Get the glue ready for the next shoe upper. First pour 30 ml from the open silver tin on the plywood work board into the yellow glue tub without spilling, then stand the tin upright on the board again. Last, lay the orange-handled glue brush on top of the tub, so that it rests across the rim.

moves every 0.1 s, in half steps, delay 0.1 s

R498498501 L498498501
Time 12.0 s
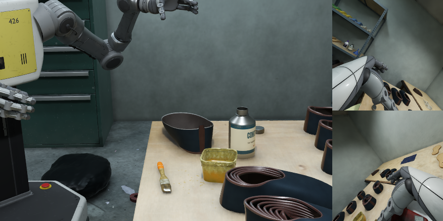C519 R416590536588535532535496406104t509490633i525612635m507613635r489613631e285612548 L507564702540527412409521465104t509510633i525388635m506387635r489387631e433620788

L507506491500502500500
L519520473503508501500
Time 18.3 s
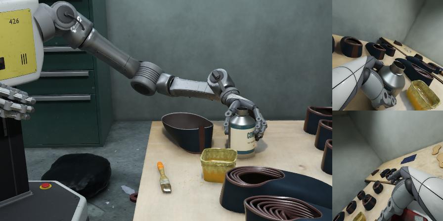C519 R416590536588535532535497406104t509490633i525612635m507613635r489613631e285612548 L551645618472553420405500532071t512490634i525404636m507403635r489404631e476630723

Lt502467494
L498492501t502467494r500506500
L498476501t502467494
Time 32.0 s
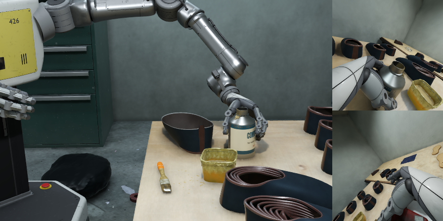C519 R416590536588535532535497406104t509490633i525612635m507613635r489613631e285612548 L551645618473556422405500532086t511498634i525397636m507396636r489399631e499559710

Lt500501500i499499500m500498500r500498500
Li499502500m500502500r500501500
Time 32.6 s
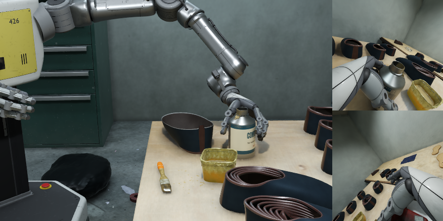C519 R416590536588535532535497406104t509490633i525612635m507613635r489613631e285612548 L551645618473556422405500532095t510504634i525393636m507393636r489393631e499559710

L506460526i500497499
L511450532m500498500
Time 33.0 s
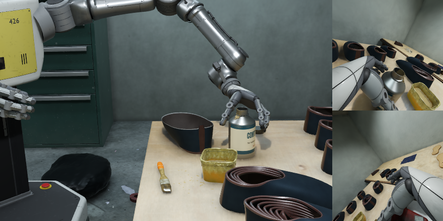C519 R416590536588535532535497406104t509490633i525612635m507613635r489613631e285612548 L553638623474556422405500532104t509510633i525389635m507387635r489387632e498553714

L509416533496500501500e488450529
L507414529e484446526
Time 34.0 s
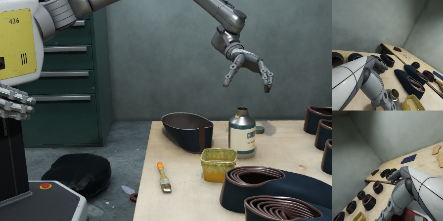C519 R416590536588535532535497406104t509490633i525612635m507613635r489613631e285612548 L556611632473553420405500532104t509510633i525388635m507387635r489387632e493535725

Li497500500m498525497r499513501
Li494500500m499554478r499542493
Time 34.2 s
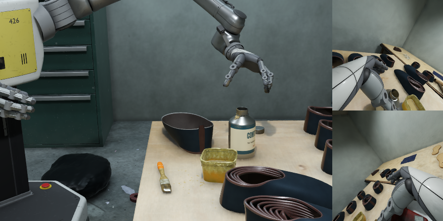C519 R416590536588535532535497406104t509490633i525612635m507613635r489613631e285612548 L556611632473553420405500532104t509510633i525388635m507388635r489387632e493535725

Li493500499m500556457r500565463
Lm501536455r501552444
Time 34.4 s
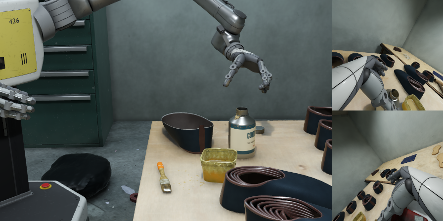C519 R416590536588535532535497406104t509490633i525612635m507613635r489613631e285612548 L556611632473553420405500532092t509510633i522387635m505416630r488405632e493535725

Li497500500m501513468r502524453
Lr501504478
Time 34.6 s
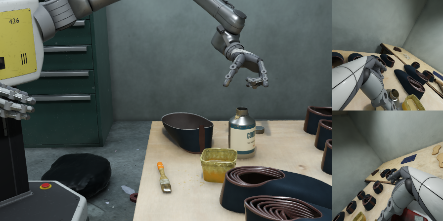C519 R416590536588535532535497406104t509490633i525612635m507613635r489613631e285612548 L556611632473553420405500532075t509510633i517388634m506449595r488453597e493535725

Lm500501494r501501493
Lr500500496
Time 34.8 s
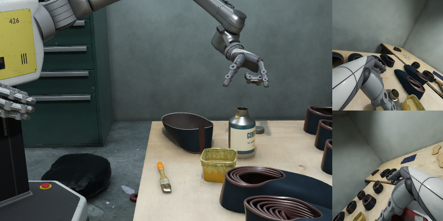C519 R416590536588535532535497406104t509490633i525612635m507613635r489613631e285612548 L556611632473553420405500532074t509510633i516388634m506452583r489457576e493535725

Lm500500499
Lt500499501i500503501
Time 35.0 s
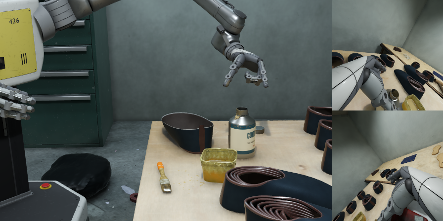C519 R416590536588535532535497406104t509490633i525612635m507613635r489613631e285612548 L556611632473553420405500532074t509510633i516388634m506453581r489457573e493535725

L486496491504498499500t501493501i500507501
L465494477512492497500t502489501i500510501
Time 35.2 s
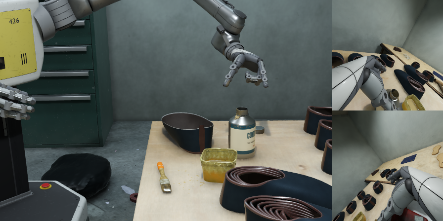C519 R416590536588535532535497406104t509490633i525612635m507613635r489613631e285612548 L556611632473553420405500532073t509510633i516389635m506453581r489457572e493535725

L444492462517486495500t502488501i500510500
L429494453524482495500t502489500i500510500
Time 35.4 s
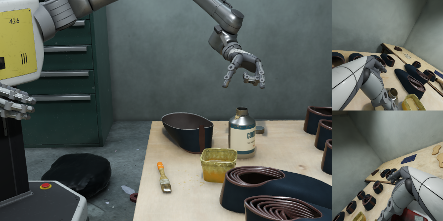C519 R416590536588536532535497406104t509490633i525612635m507613635r489613631e285612548 L553611630475556421405500530063t510504634i516396636m506453581r489457572e492533725

L420498446527480493500t502490496i500510496
L416500441529480493500t503489493i500510493
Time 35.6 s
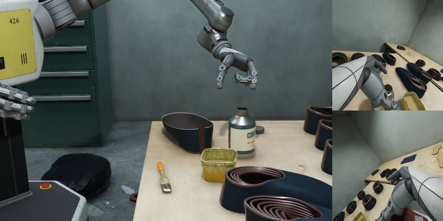C519 R416590536588535532535497406104t509490633i525612635m507613635r489613631e285612548 L546611625481563424403499523053t511497634i516402636m506453581r489457572e490528724

L413506438532480494500t503490490i500510490e501486448
L413512438532478494500t502490492i500509492e509502436
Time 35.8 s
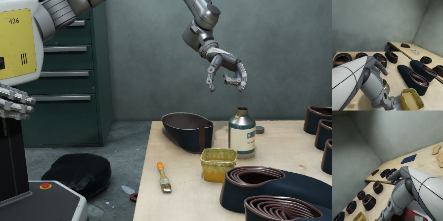C519 R416590536588535532535497406104t509490633i525612635m507613635r489613631e285612548 L538611620489571430401500516041t512489631i516410632m506453581r489457572e490525722

L411520439532478494500t502490495i500510495e509504415
L411524439531478492500t501492498i500504498e500494382
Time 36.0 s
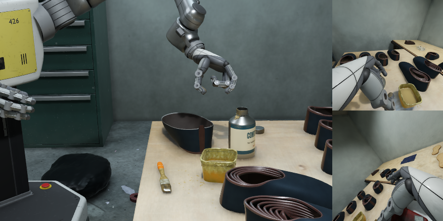C519 R416590536588535532535497406104t509490633i525612635m507613635r489613631e285612548 L529613613496579438400501508032t514482624i516416625m506453581r489457572e490525716

L413532438529480493500i500503499e488492358
L414540437529480493500
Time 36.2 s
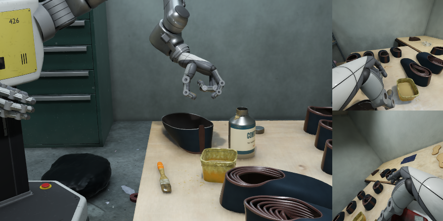C519 R416590536588535532535497406104t509490633i525612635m507613635r489613631e285612548 L521616607503585447400503500023t515477622i517421624m506453581r489457572e490525705

L420554441527482493500t498503503i501507498m500500498r500499498
L424564444524482495500t499507500i500501500m500500499r500500499
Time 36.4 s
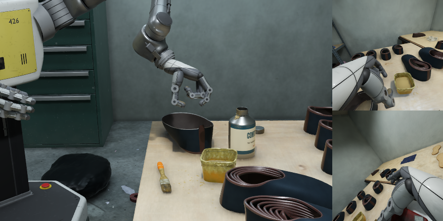C519 R416590536588535532535497406104t509490633i525612635m507613635r489613631e285612548 L512620601508590457400506493022t515475622i517422623m506453581r489457572e488524689

L430570450520484496500t500503499i500501501
L436574453518486497500t500499498m500500501r500500501
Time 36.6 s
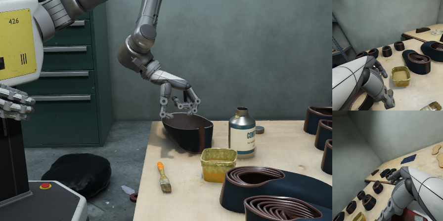C519 R416590536588535532535497406104t509490633i525612635m507613635r489613631e285612548 L504627595513593466401509488023t515478624i517425622m506453579r489456571e485527674

L445580455522490500500t501496499
L456586455526492505500i500503499
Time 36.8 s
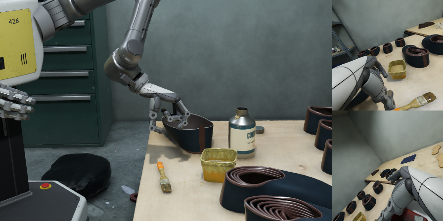C519 R416590536588535532535497406104t509490633i525612635m507613635r489613631e285612548 L497635591516595473402511483024t515479622i517424624m506453580r489457571e481533662

L474578463525494509500t501491498i502510496m500500498r500500498
L494564474525496514500t500499500i500500499m500500501r500501500
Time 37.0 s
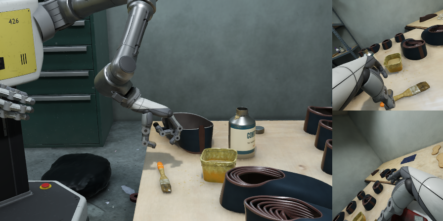C519 R416590536588535532535497406104t509490633i525612635m507613635r489613631e285612548 L492644586515597483403512481022t515477622i517424624m506453580r489456571e478541651

L509548484520498513500t500498500i500500501m500500501r500501500
L510536487516500513500t500502501i499495502r500500501
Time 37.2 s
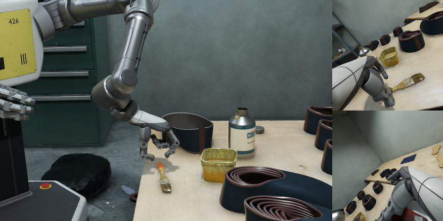C519 R416590536588535532535497406104t509490633i525612635m507613635r489613631e285612548 L491652583511599493402509480015t516472621i518430621m506453579r489457570e475548646

L508520493510502509500
hold
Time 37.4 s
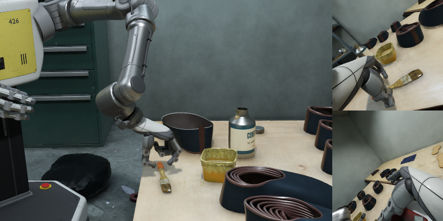C519 R416590536588535532535497406104t509490633i525612635m507613635r489613631e285612548 L492656582506600499402506480018t516474622i518426623m506453580r489457571e475553644

L501500502
hold
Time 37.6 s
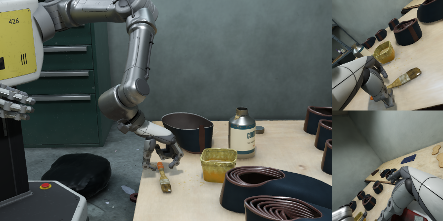C519 R416590536588535532535497406104t509490633i525612635m507613635r489613631e285612548 L492657581504600502402504481019t516474622i517425623m506453580r489457571e475555644

hold
hold
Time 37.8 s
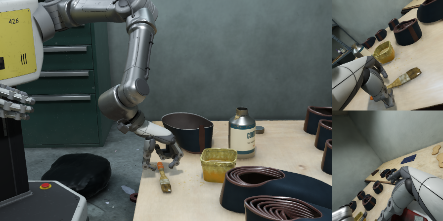C519 R416590536588535532535497406104t509490633i525612635m507613635r489613631e285612548 L492657581504600501402504481019t516474622i517425623m506453580r489457571e475555644

hold
L501498504
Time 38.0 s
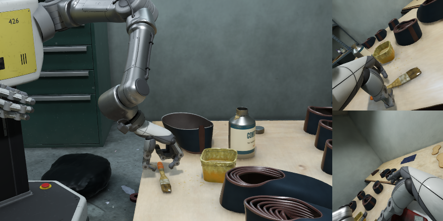C519 R416590536588535532535497406104t509490633i525612635m507613635r489613631e285612548 L492657581504600501402504481019t516474622i517425623m506453580r489457571e475555644

hold
hold
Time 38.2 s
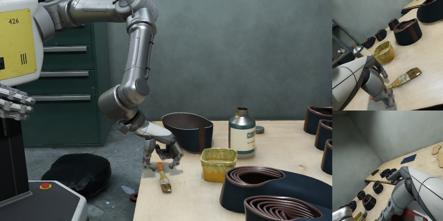C519 R416590536588535532535497406104t509490633i525612635m507613635r489613631e285612548 L492657581504600501402504481019t516474622i517425623m506453580r489457571e475555644

L501500502
L503506501
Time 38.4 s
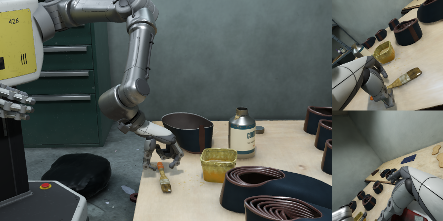C519 R416590536588535532535497406104t509490633i525612635m507613635r489613631e285612548 L492657582504600501402504481019t516474622i517425623m506453580r489457571e475555644

L503514501
L501518502
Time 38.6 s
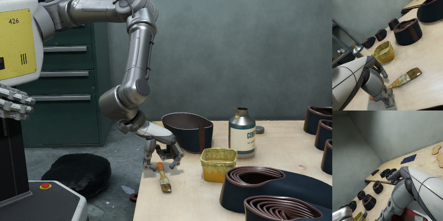C519 R416590536588535532535497406104t509490633i525612635m507613635r489613631e285612548 L493658582504600501402504481019t516474622i517425623m506453580r489457571e475555644

L501520502
L501518502
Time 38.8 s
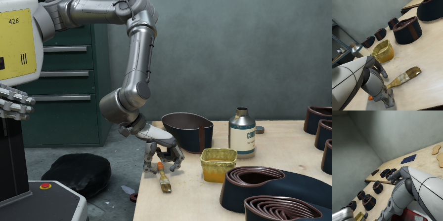C519 R416590536588535532535497406104t509490633i525612635m507613635r489613631e285612548 L493660582504600501402504481019t516474622i517425623m506453580r489457571e475557644

L499514503
L498508501
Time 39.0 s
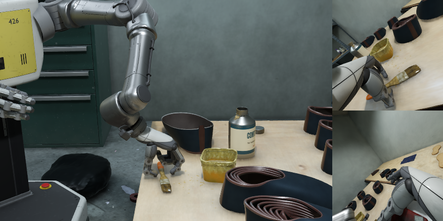C519 R416590536588535532535497406104t509490633i525612635m507613635r489613631e285612548 L493662582504600501402504481019t516474622i517425623m506453580r489457571e474558643

hold
hold
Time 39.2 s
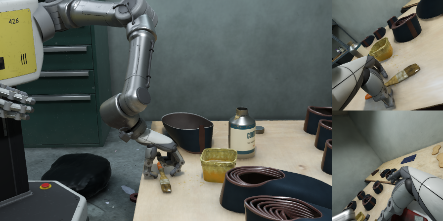C519 R416590536588535532535497406104t509490633i525612635m507613635r489613631e285612548 L493663582504600501402504481019t516474622i517425623m506453580r489457571e474559643

hold
L501500502t500500501
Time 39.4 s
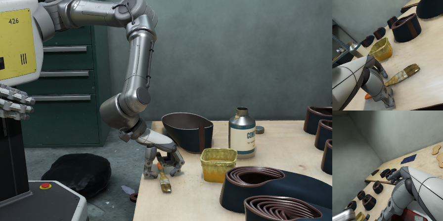C519 R416590536588535532535497406104t509490633i525612635m507613635r489613631e285612548 L493663581504600501402504481019t516474622i517425623m506453580r489457571e474559643

Lt500499501i500502500
Lt501496500i501505500
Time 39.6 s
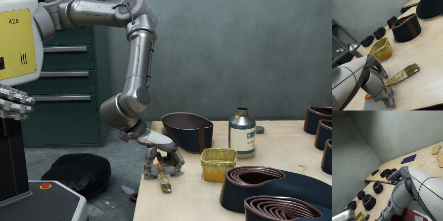C519 R416590536588535532535497406104t509490633i525612635m507613635r489613631e285612548 L493663581504600501402504481019t516474622i517425623m506453580r489457571e474559643

Lt501495500
Li501505500
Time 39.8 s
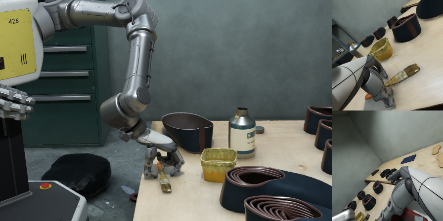C519 R416590536588535532535497406104t509490633i525612635m507613635r489613631e285612548 L493663581504600501402504481017t516473622i518427624m506453580r489457571e474559643

Lt501496500i500505500
Lt501496500
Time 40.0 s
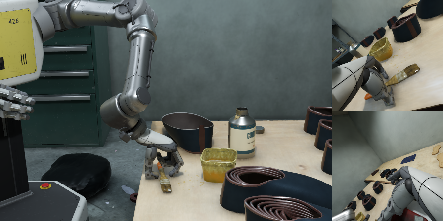C519 R416590536588535532535497406104t509490633i525612635m507613635r489613631e285612548 L493663581504600501402504481012t516470622i518430623m506453580r489457571e474559643

Li500505500
Lt500496500i500505500
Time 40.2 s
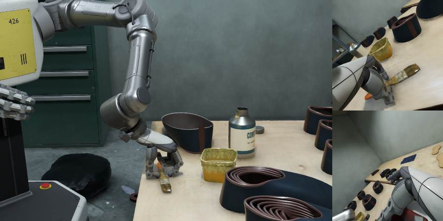C519 R416590536588535532535497406104t509490633i525612635m507613635r489613631e285612548 L493663581504600501402504481009t517468622i518432623m506453580r489457571e474559643

Lt500496500
Li501505500
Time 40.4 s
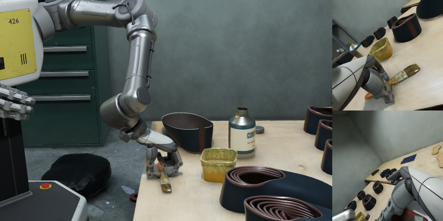C519 R416590536588535532535497406104t509490633i525612635m507613635r489613631e285612548 L493663581504600501402504481006t517466622i518435624m507453580r489457571e474559643

Lt501496500
Li500505500
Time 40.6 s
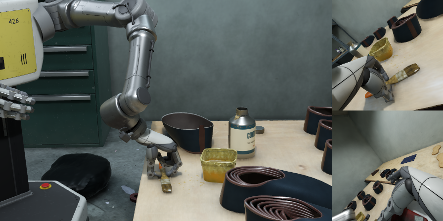C519 R416590536588535532535497406104t509490633i525612635m507613635r489613631e285612548 L493663581504600501402504481002t517464622i519436624m507453580r489457571e474559643

Lt500499500i500501499
Lt500497499i500504498m500500498r500500498
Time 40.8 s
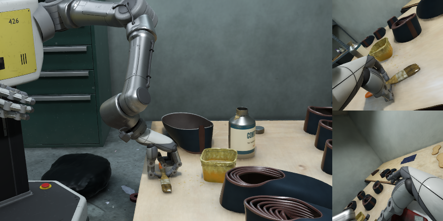C519 R416590536588535532535497406104t509490633i525612635m507613635r489613631e285612548 L493663581504600501402504481001t518463622i519438624m507453580r489457571e474559643

L499500503t500494498i501506497m500500496r500500497
Lt500495498r500500497
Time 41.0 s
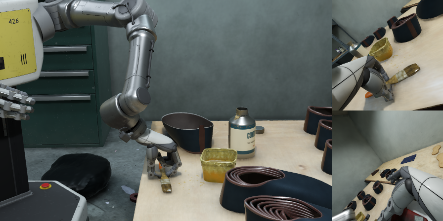C519 R416590536588535532535497406104t509490633i525612635m507613635r489613631e285612548 L493663581504600501402504481001t518463622i519438623m507453580r489457571e474559643

Lt500494498m500500497r500500497
Li501506498m500500497r500500497
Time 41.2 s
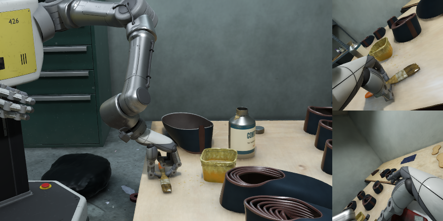C519 R416590536588535532535497406104t509490633i525612635m507613635r489613631e285612548 L493663581504600501402504481000t518462622i519439623m507453577r489457569e474559643

Lt500494499m500500497r500500497
L501496502t500494499m500500497r500499497
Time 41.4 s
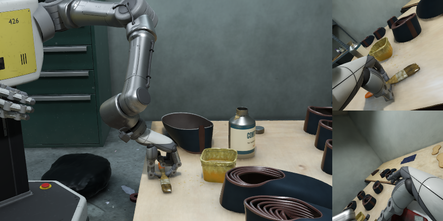C519 R416590536588535532535497406104t509490633i525612635m507613635r489613631e285612548 L493663581504600501402504481000t518462622i519439623m507453575r489457567e474559643

L499486503t500494498m500500497r500499497
L501472502
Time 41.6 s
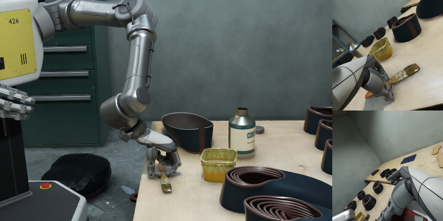C519 R416590536588535532535497406104t509490633i525612635m507613635r489613631e285612548 L493663581504600501402504481000t518462622i519439624m507453573r489456565e474559643

L503454501499500498500t500493497i501507497m500500497r500499497e499470503
L504440500500502496500e496460501
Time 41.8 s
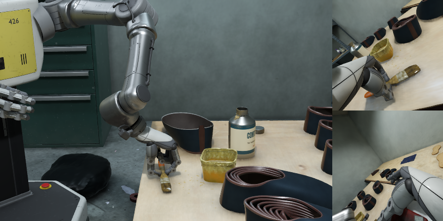C519 R416590536588535532535497406104t509490633i525612635m507613635r489613631e285612548 L493661581504600501402504481000t518462622i519439623m507453571r489456563e475557644

L510426503502504488500t500493498m500499497r500499498e492448501
L516418502503508481500
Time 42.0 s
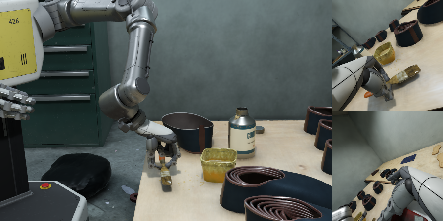C519 R416590536588535532535497406104t509490633i525612635m507613635r489613631e285612548 L493655581506600501402506482000t518462622i519439623m507453570r489455561e474552644

L527414502503512475500
L535412501504514473500
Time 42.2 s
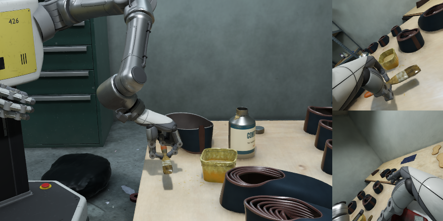C519 R416590536588535532535497406104t509490633i525612635m507613635r489613631e285612548 L495646581512599502402512484000t518462622i519439623m507452568r489455561e473546644

L550420501503520471500
L564434502502526473500
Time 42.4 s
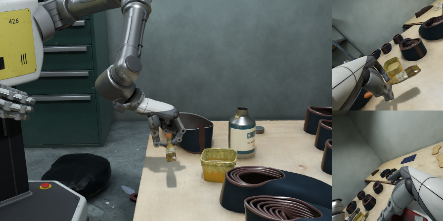C519 R416590536588535532535497406104t509490633i525612635m507613635r489613631e285612548 L499637581522598502403522490000t518462622i519440623m507452568r489454561e472539645

L579458503500530478500
L590480505498534486500
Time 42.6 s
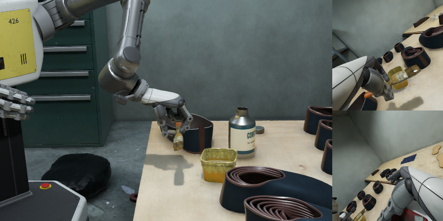C519 R416590536588535532535497406104t509490633i525612635m507613635r489613631e285612548 L506630581532595500405532499000t518462622i519440623m507452568r489454561e472534647

L590504505500534496500
L586520504501532504500
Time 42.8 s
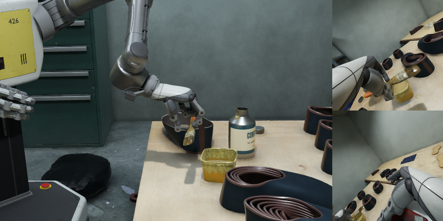C519 R416590536588535532535497406104t509490633i525612635m507613635r489613631e285612548 L516627581537593496408537510000t518462622i519440623m507452568r489454561e475532651

L572528503501528508500
L557530503500522511500
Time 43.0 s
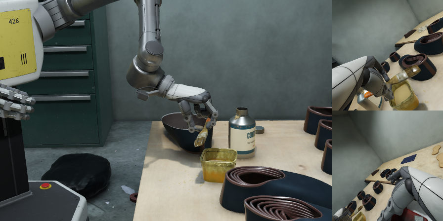C519 R416590536588535532535497406104t509490633i525612635m507613635r489613631e285612548 L525629581535593493409536521000t518462622i519440623m507452568r489454561e479534656

L531518503499514507500
L510506503
